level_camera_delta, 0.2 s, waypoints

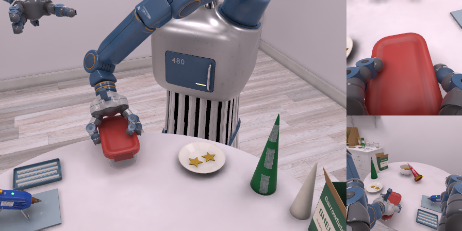R -335 273 829, 62 7 -78, -78 -2 -62, 115, tips 0 -72 116, 15 70 117, -15 70 117. L -162 554 705, 26 60 -76, -96 11 -25, 80, tips 0 52 115, 15 -39 118, -13 -62 116. Camera 623, 0 58 82, 100 0 0

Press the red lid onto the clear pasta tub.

R500500500 L501507500500500500485t500489500i500499500m500523501
